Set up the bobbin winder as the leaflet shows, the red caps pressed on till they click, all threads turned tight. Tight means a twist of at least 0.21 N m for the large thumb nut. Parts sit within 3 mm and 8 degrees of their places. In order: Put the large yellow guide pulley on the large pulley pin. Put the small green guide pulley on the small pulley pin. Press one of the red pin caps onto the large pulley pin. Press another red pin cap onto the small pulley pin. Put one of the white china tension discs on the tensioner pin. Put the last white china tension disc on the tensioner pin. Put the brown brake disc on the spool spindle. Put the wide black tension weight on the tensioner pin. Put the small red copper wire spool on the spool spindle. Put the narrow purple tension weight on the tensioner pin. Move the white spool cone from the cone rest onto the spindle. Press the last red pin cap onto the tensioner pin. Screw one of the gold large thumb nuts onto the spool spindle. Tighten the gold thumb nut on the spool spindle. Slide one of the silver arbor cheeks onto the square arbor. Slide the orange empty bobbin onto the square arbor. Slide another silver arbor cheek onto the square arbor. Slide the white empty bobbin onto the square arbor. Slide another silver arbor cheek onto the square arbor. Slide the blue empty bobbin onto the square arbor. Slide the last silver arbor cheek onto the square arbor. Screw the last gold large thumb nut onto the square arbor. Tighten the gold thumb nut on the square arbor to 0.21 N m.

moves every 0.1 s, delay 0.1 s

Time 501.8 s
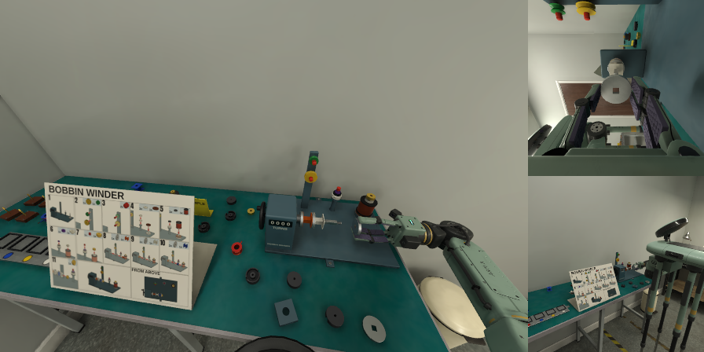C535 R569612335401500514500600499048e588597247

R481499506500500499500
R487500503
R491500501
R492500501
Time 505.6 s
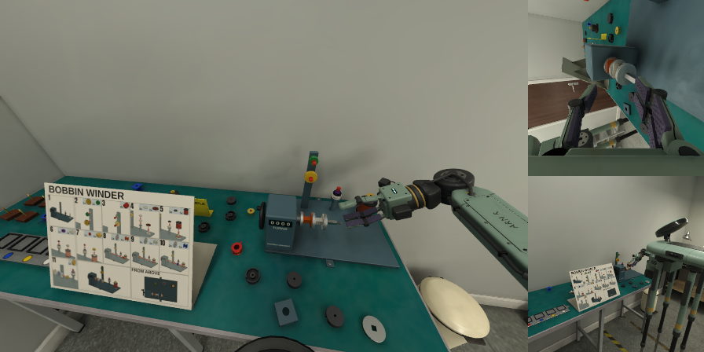C535 R556597336414551505552586504061e588565244

R476487501504492482500e491466503
R473488501504491482500e491470505
R472489501504491483500e494482507
R472490502504491483500e497494510
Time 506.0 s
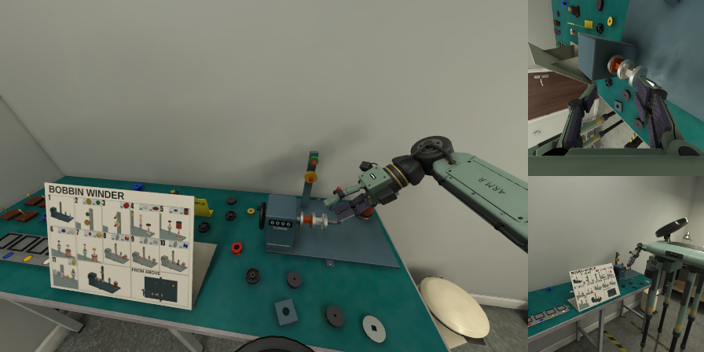C535 R545592336430572499571569515061e584554247

R472490501504490483500e497494513
R471491501504489484500e497495516
R471490502505490484500e495491518
R470490502505490484500e494492521
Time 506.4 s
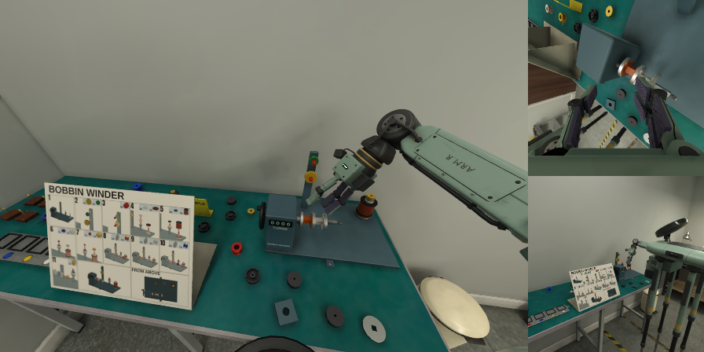C535 R535588337447585495581552528061e583552251

R470487501505489484500e492489522
R469485500505488485500e492492526
R467480499506487486500e490490526
R464476498507486488500e487486524
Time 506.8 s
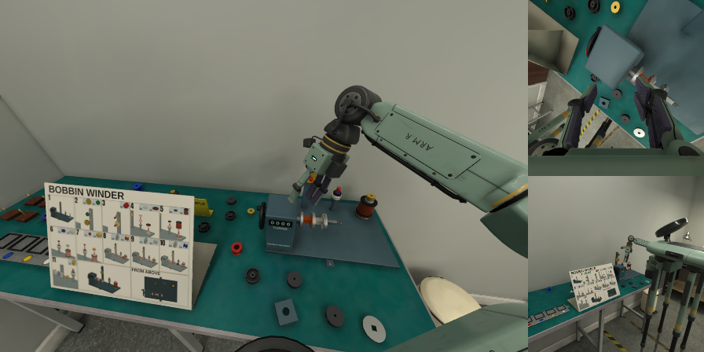C535 R522582337469595495584530545061e580548260

R463469496508485492500e488491526
R463463494509484497500e490495524
R465458492509483503500
R469456490507484508500
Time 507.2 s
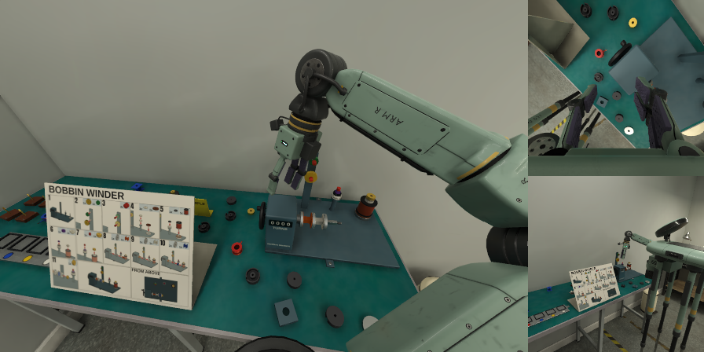C535 R507569335479598502574515565061e576544270

R475457489505486512500
R480458489504487515500
R482459489504488517500
R483460489503488517500
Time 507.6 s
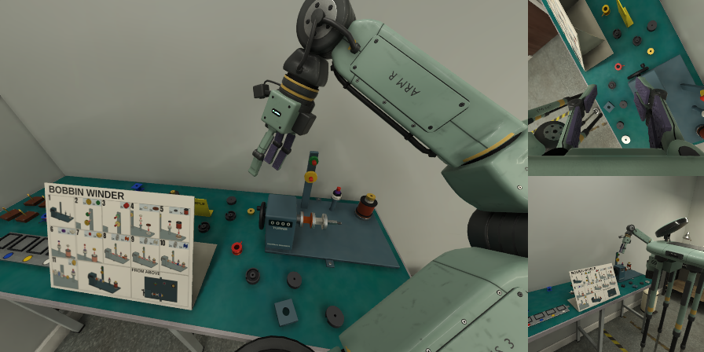C535 R497551331462593504557520580061e574544275

R483459488503488517500
R484460489503488517500
R485460488503488518500
R487461488503488517500
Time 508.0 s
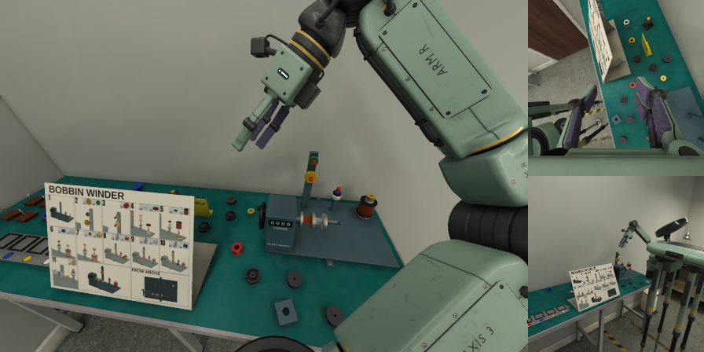C535 R489532325439579499534527590061e573548281

R490462488503489517500
R493463488503489517500
R497464488503488517500
R501466487503488516500e497509511
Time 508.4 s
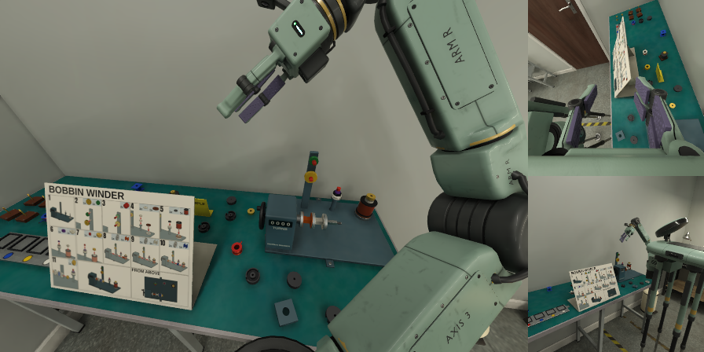C535 R486517320423563491512528595061e571551287

R505468487503488516500e497509511
R509469487503488516500e497511511
R512470487503488516500
R516470486503488517500
